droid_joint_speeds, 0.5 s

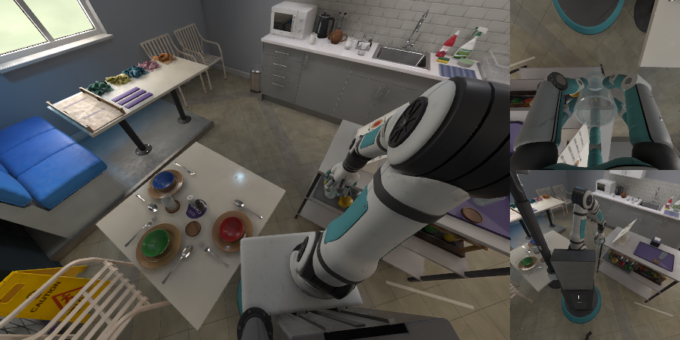R joints 35 6 133 0 40 -33, 366 -211 289, 0 0 -100, 100 -3 0, 49, tips 0 -31 147, 31 -10 147, 19 27 147, -19 26 147, -30 -9 146. Torso joints 751. Base. Head -5 54. Camera 15 178 947, 58 -5 -81, -9 -100 0

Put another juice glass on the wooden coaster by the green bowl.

[0.00, 0.00, 0.00, 0.00, 0.00, 0.00, 0.79, 0.000, 0.000, 0.000, 0.000, 0.000, 0.000, 0.000, 0.000, 0.000, 0.000, 0.000, 0.000, 0.000, 0.000, 0.000, 0.000, -0.050, 0.273, 0.424, 0.00, 0.00]
